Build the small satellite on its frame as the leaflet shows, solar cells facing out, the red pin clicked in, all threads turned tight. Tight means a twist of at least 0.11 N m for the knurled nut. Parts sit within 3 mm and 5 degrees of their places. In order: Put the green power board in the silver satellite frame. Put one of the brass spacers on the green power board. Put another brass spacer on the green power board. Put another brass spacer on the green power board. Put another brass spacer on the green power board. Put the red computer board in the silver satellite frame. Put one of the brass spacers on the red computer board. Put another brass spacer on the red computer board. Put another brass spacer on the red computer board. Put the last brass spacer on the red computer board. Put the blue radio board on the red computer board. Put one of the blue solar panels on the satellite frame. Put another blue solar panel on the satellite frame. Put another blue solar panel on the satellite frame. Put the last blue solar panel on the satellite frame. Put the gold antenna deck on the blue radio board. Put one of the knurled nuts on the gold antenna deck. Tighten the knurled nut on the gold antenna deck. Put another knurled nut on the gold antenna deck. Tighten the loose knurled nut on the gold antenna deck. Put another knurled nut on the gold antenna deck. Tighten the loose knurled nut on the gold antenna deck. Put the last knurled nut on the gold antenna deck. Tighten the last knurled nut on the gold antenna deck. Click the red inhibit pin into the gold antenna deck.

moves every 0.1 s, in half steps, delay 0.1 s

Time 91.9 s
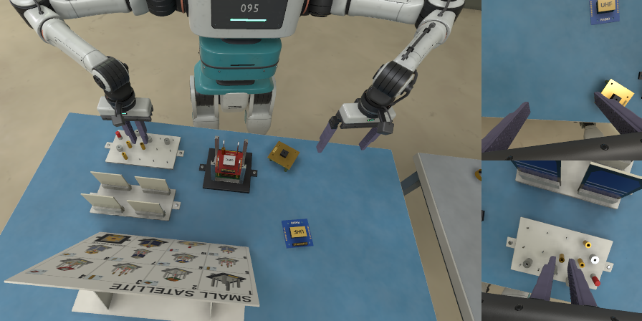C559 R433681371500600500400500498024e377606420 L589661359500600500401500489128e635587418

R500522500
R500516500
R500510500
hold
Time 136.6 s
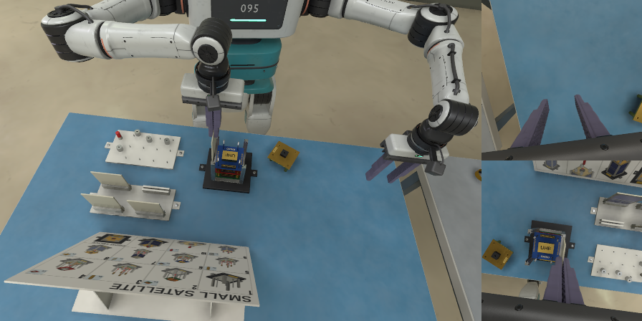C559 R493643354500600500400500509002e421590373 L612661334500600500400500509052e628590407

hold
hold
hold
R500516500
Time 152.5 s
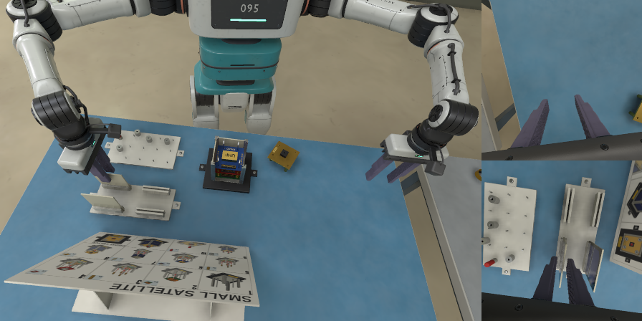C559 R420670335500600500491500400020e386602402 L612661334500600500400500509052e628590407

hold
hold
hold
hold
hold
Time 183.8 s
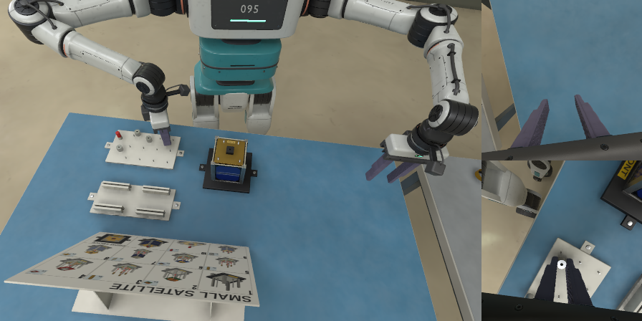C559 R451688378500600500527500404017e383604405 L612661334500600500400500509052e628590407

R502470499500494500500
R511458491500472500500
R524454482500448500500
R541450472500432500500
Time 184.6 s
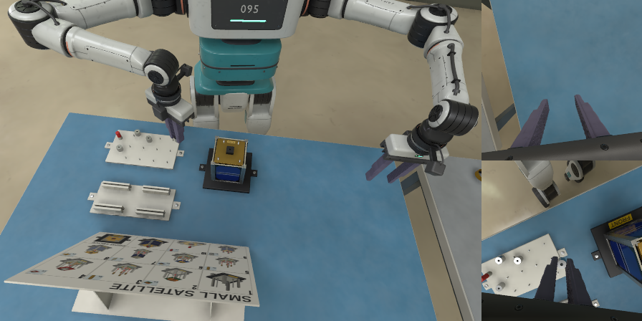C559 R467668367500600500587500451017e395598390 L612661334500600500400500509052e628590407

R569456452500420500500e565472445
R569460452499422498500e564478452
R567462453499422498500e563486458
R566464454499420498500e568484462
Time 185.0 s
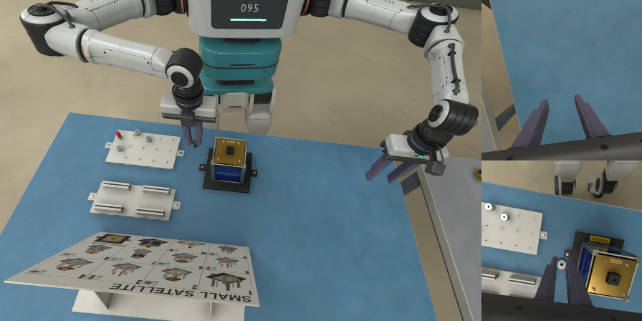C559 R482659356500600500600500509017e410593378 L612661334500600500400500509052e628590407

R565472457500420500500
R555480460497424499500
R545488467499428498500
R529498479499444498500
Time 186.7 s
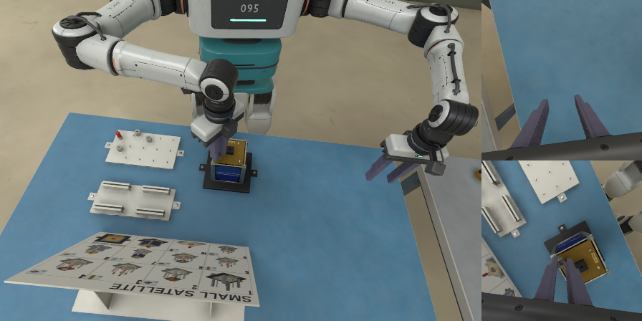C559 R496657347500600500567500575017e425593371 L612661334500600500400500509052e628590407

R500510500
R500510500
hold
hold
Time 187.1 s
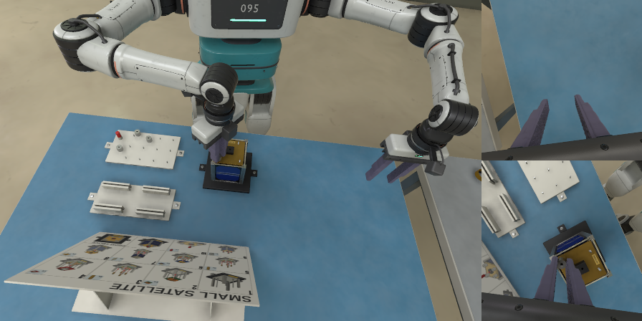C559 R496659347500600500567500575017e425594371 L612661334500600500400500509052e628590407

R499502498500544500500
R499502498500588500500
R499502498500606500500e497492502
R499502498500606500500
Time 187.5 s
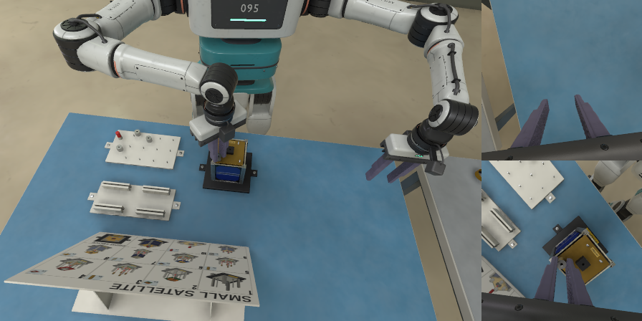C559 R496659347500600500591500541017e425593371 L612661335500600500400500509052e628590407

R499502498500606500500
R499502498500608500500
R499502498500606500500
R499502498500606500500e503488501
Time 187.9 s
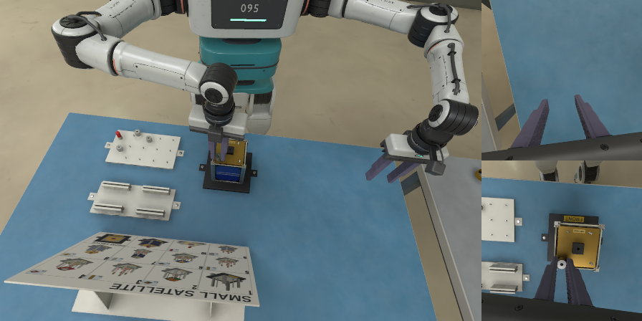C559 R496659347500600500593500464017e425592371 L612661335500600500400500509052e628590407

R497502499500606500500
R497502499500606500500
R497502499501606502500
R497502499501606502500
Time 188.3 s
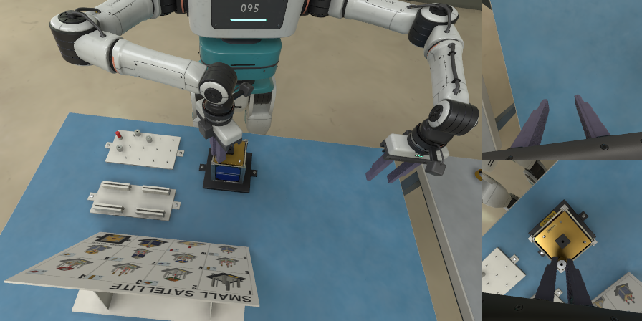C559 R496659347501600500539500408017e425590372 L612661334500600500400500509052e628590407

R497502499501606502500
R497502499501606502500e501488502
R497502499501606502500
R497502499501606502500
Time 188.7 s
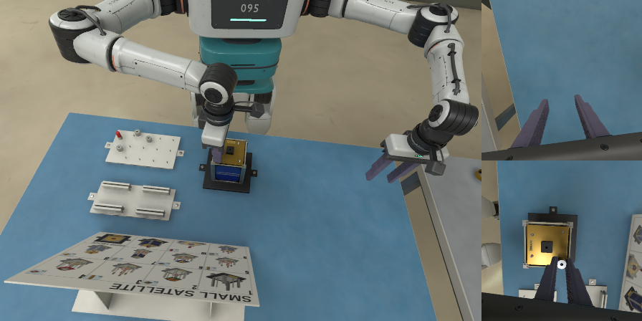C559 R496659347501600500462500408017e425588372 L612661334500600500400500509052e628590407

R497502499501606502500
R498502501500606500500
R498502501500606500500e504484502
R498502501501606502500
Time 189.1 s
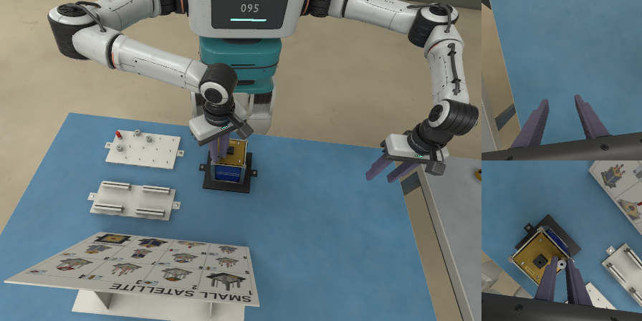C559 R496659347501600500407500463017e425586372 L612661334500600500400500509052e628590407

R498502501501606502500
R498502501501604502500
R498502501501604502500
R498502501501606502500
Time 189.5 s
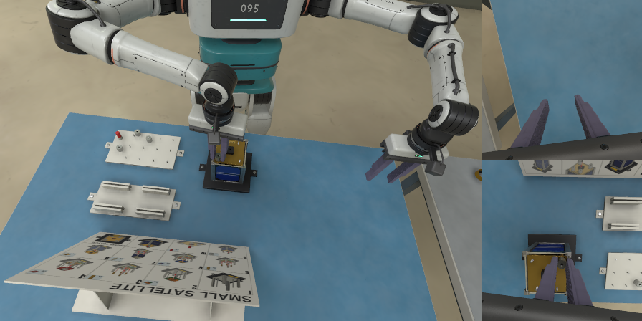C559 R496659347500600500408500539017e426584373 L612661334500600500400500509052e628590407

R498502501501606502500
R498502501501606502500e507482503
R500502500501606502500
R500502500501590502510
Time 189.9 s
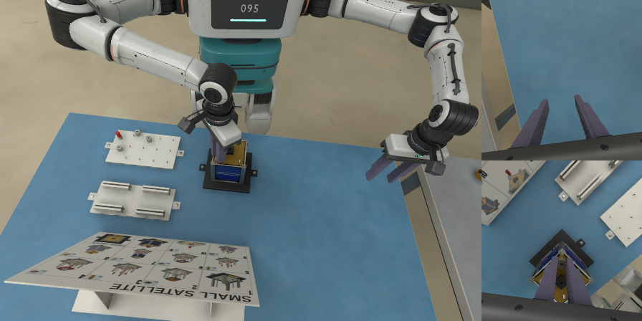C559 R496659347500600500464500593017e426581373 L612661334500600500400500509052e628590407

R500502500500516500506
R500502500500436500500
R500502500500396500500
R499500498500390500500
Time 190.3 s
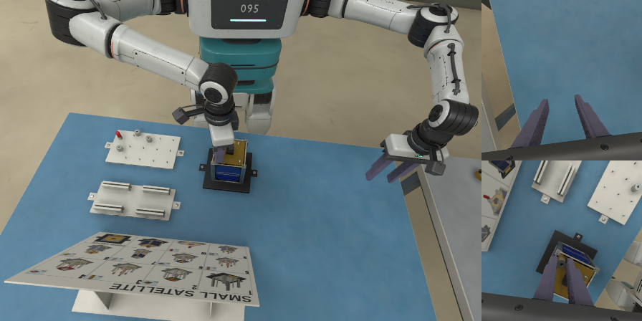C559 R496660347500600500459500591027e426582373 L612661334500600500400500509052e628590407

R500498500500390500500
R500500500500390500500
R502500499500390500500e499506498
R502500499500390500500
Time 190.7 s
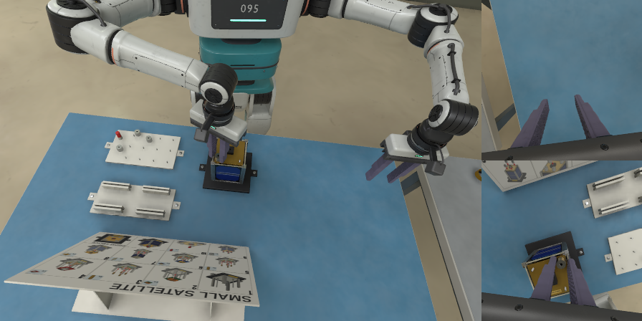C559 R496660347500600500405500531023e426585372 L612661334500600500400500509052e628590407

R500500500500390500500
R500500500500390500500
R500500500500392500500
R500500500500392500500
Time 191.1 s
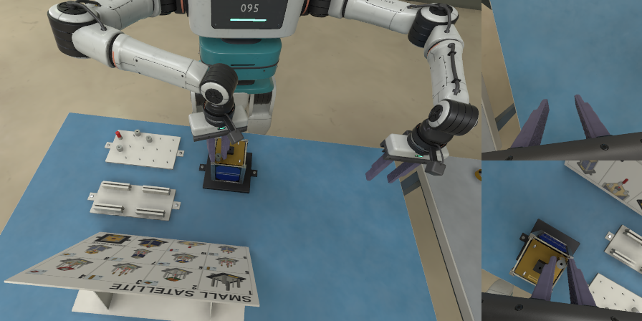C559 R496659346500600500413500452023e425588372 L612661334500600500400500509052e628590407

R500500500502390499500e496506500
R500500500502390499500
R500500500500390500500
R500500500500390500500
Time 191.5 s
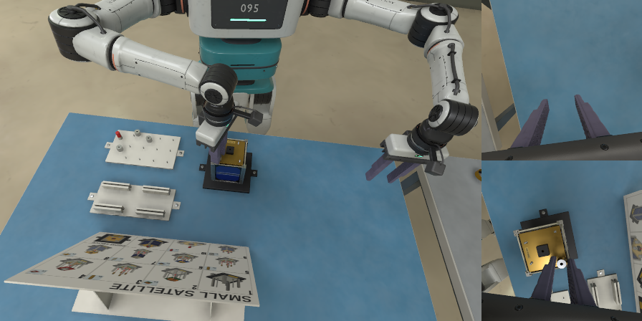C559 R496659347500600500476500403023e425589372 L612661334500600500400500509052e628590407

R500500500500392500500
R500500500500392500500
R500500500500390500500e500502500
R500500500500390500500
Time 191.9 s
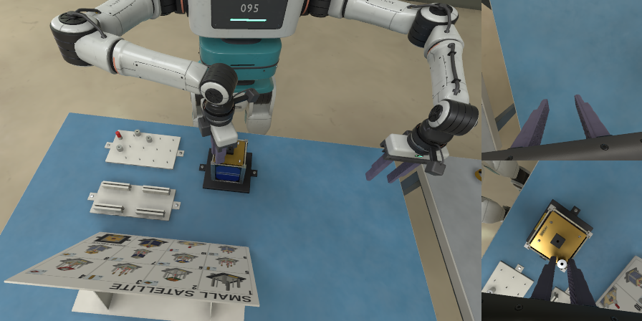C559 R496659347500600500555500416023e425591371 L612661334500600500400500509052e628590407

R500500500500390500500
R500500500500390500500
R500500500500392500500
R500500500500392500500
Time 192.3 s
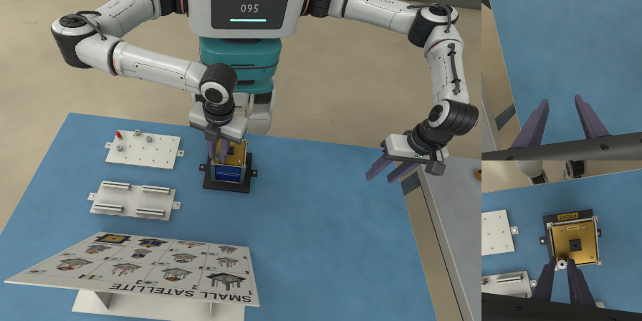C559 R496659347500600500599500483023e425593371 L612661334500600500400500509052e628590407

R500500500500390500500e502502499
R500500500500390500500
R500500500500390500500
R500502500500398500500
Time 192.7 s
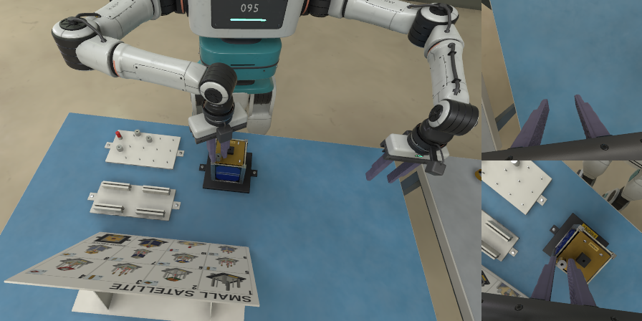C559 R496659347500600500579500561023e425594371 L612661334500600500400500509052e628590407

R499500498500436500500
hold
hold
R501500502500500500477
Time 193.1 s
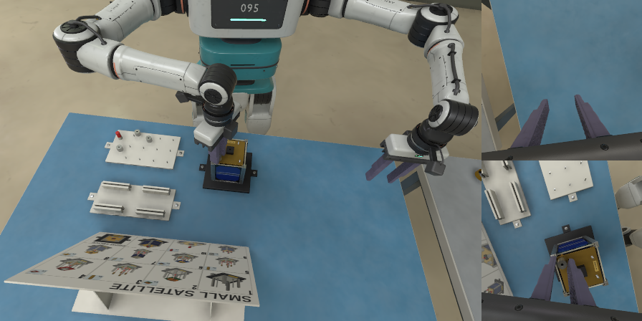C559 R496659347500600500550500586023e425595371 L612661334500600500400500509052e628590407

hold
hold
hold
hold
hold
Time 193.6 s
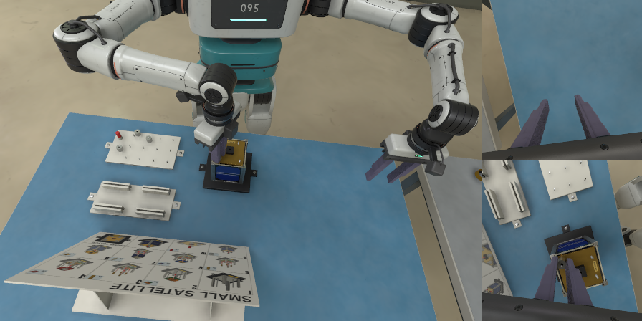C559 R496659347500600500550500586017e425595371 L612661334500600500400500509052e628590407

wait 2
R500500500500546500500
R500500500501592502500e504490500
R499500498501608502500
R499500498500608500500
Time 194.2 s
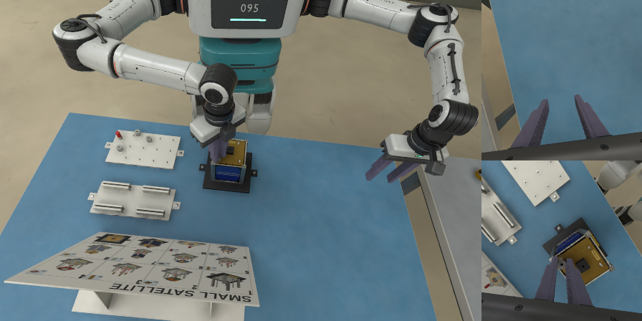C559 R496659347500600501588500548017e425594371 L612661334500600500400500509052e628590407

R499500498498610501500
R499500498498610501500
R499500498500610500500e501486502
R499500498500610500500
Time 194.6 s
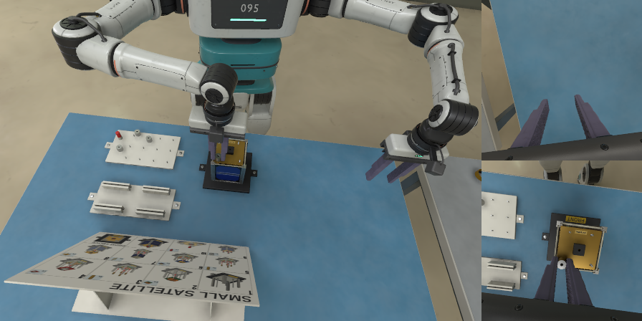C559 R496659347500600500595500469017e425592371 L612661334500600500400500509052e628590407

R499500498500610500500
R497500499500610500500
R497500499500610500500
R497500499501610502500
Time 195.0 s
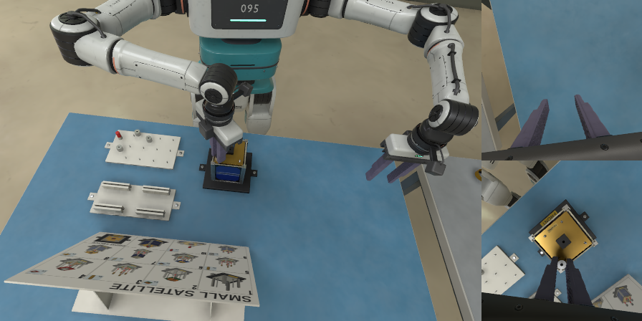C559 R496659347501600500541500409017e425591372 L612661334500600500400500509052e628590407

R497500499501610502500
R497500499501610502500e501486502
R497500499500608500500
R497500499501608502500
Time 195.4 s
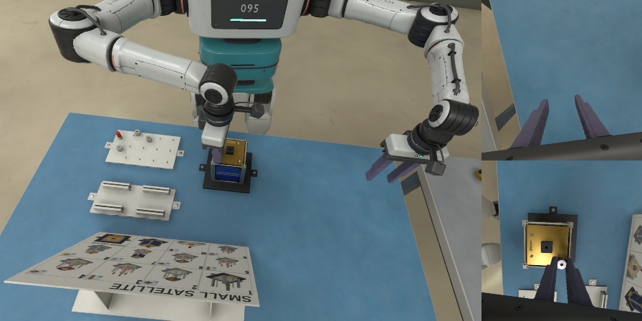C559 R496659347501600500462500408017e425589372 L612661334500600500400500509052e628590407

R497500499501610502500
R498500501501610502500
R498500501498610501500
R498500501499610503500e504484502
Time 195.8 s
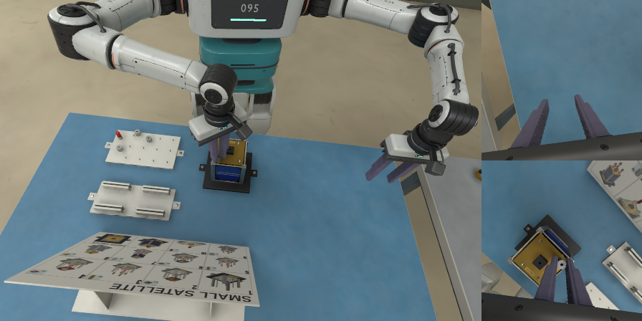C559 R496659346501600500406500465017e425587372 L612661334500600500400500509052e628590407

R498500501501610502500
R498500501501610502500
R498500501500608500500
R498500501500608500500
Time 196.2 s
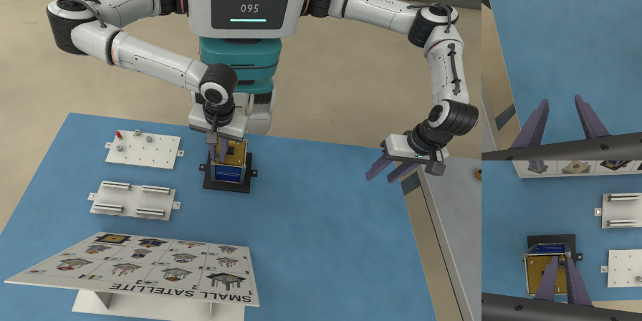C559 R496660347500600500411500545017e426585373 L612661334500600500400500509052e628590407

R498500501500610500500e504484502
R498500501500610500500
R500500500500610500500
R500500500500594500510
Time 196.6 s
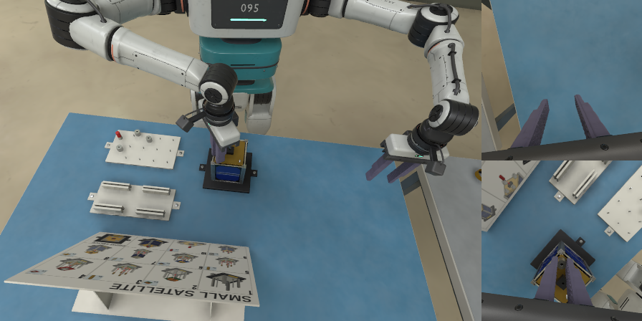C559 R496660347500600500473500596017e426582373 L612661334500600500400500509052e628590407

R500500500500518500507
R500500500500436500500
R500500500500398500500e499508498
R500500500500390500500
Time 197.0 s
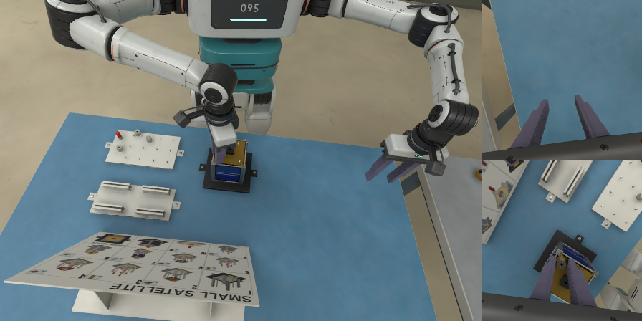C559 R496660347500600500449500586024e426583373 L612661334500600500400500509052e628590407

R500500500500390500500
R500500500500390500500
R500500500500390500500
R500500500500392500500
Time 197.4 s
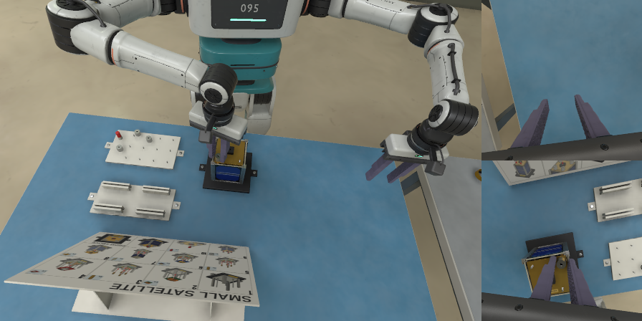C559 R496659347500600500402500521024e425586372 L612661334500600500400500509052e628590407

R500500500500392500500e497508499
R500500500500390500500
R500500500500390500500
R500500500500390500500
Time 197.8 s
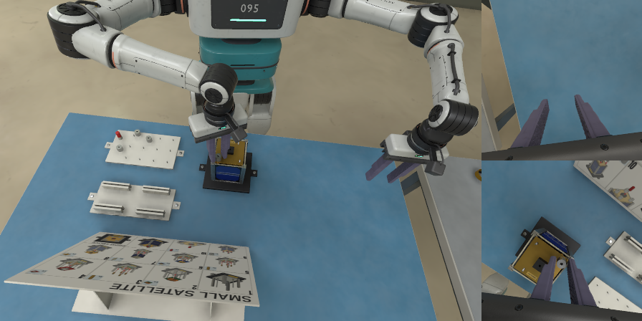C559 R496660347500600500418500443024e425588372 L612661334500600500400500509052e628590407

R500500500500390500500
R500500500500392500500e500502500
R500500500500392500500
R502500499500390500500
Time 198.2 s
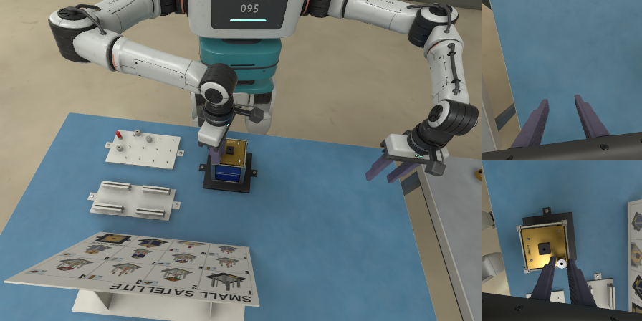C559 R496659347500600500486500401024e425589372 L612661334500600500400500509052e628590407

R500500500500390500500
R500500500500390500500
R500500500500390500500
R500500500500392500500e502502499
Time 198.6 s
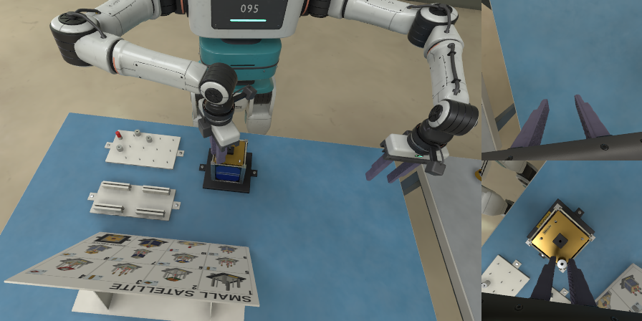C559 R496659347500600500563499423024e425592371 L612661334500600500400500509052e628590407

R500500500500392500500
R500500500500390500500
R500500500501390502500
R499500498501390502500
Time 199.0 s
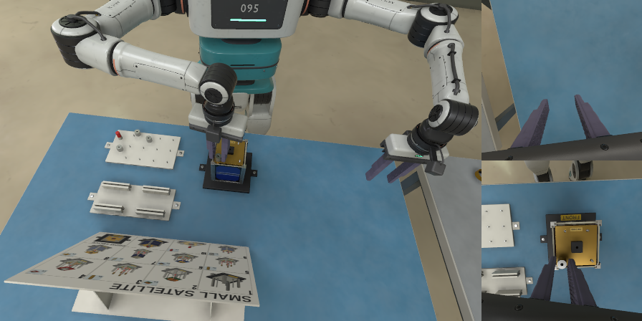C559 R496659347500600500600500493024e425593371 L612661334500600500400500509052e628590407

R500500500500390500500
R500500500500392500500e500500500
R500500500500392500500
R500500500500398500500
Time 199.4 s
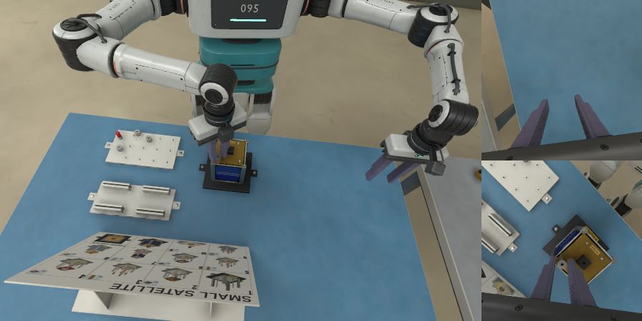C559 R496659347500600500573500568024e425594371 L612661334500600500400500509052e628590407

R500500500500436500500
R500500500500476500500
hold
R500500500500500500477
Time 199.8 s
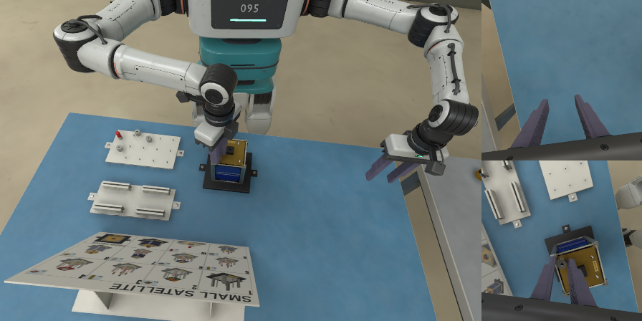C559 R496659347500600500550500587024e425595371 L612661334500600500400500509052e628590407

hold
hold
hold
hold
hold
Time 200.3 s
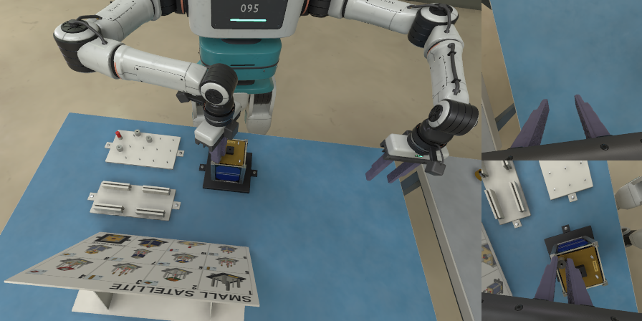C559 R496659347500600500550500586017e425595371 L612661334500600500400500509052e628590407

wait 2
R500500500500546500500
R500500500500592500500
R500500500500608500500
R499500498500610500500e503488501
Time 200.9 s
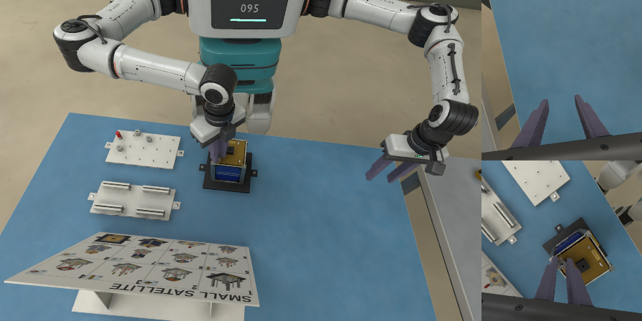C559 R496659347500600500587500548017e425594371 L612661334500600500400500509052e628590407

R499500498500610500500
R499500498500610500500
R499500498500610500500
R499500498501610502500
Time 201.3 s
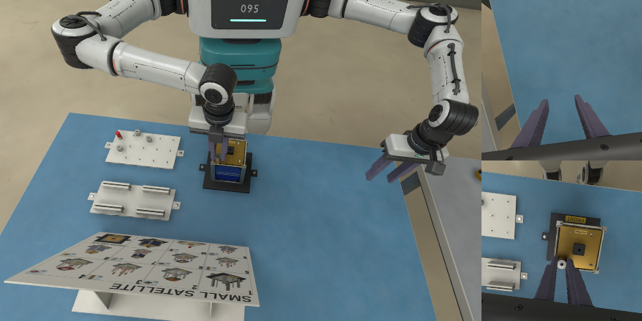C559 R496659347501600500595499469017e425593371 L612661334500600500400500509052e628590407

R497500499501610502500
R497500499500610500500e503486501
R497500499498610501500
R497500499498610501500
